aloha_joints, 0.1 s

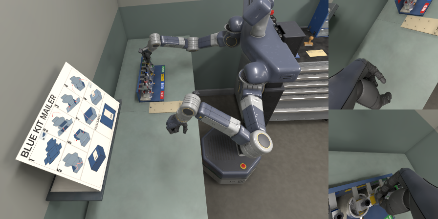R joints 27 68 -51 68 16 -99 63, 646 -294 157, 0 0 -100, 66 -75 0, 0, tips 11 40 123, 22 45 123, 7 61 127, -10 42 57, -22 42 51. L joints 78 87 -63 96 92 -96 -7, 420 373 241, -24 11 -96, -88 40 26, 12, tips 15 -27 124, 15 -65 125, 7 -43 74, -10 -40 66, -22 -39 60. Torso joints 590. Base. Camera 408 928 1074, 9 -64 -77, -100 -3 -9
[1.367, 1.513, -1.095, 1.683, 1.612, -1.670, -0.115, 0.13, 0.015, -0.027, 0.124, 0.015, -0.065, 0.125, 0.007, -0.043, 0.074, -0.010, -0.040, 0.066, -0.022, -0.039, 0.060, 0.469, 1.180, -0.886, 1.184, 0.271, -1.726, 1.096, 0.00, 0.011, 0.040, 0.123, 0.022, 0.045, 0.123, 0.007, 0.061, 0.127, -0.010, 0.042, 0.057, -0.022, 0.042, 0.051, 0.590, 0.000, 0.000, 0.000]

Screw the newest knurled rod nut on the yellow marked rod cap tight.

[1.366, 1.514, -1.095, 1.683, 1.613, -1.671, -0.113, 0.12, 0.015, -0.027, 0.124, 0.015, -0.066, 0.125, 0.006, -0.043, 0.074, -0.010, -0.040, 0.066, -0.021, -0.039, 0.060, 0.467, 1.182, -0.882, 1.178, 0.274, -1.724, 1.092, 0.00, 0.022, 0.056, 0.116, 0.022, 0.047, 0.124, 0.005, 0.041, 0.117, -0.010, 0.042, 0.056, -0.021, 0.041, 0.051, 0.590, 0.000, 0.000, 0.000]
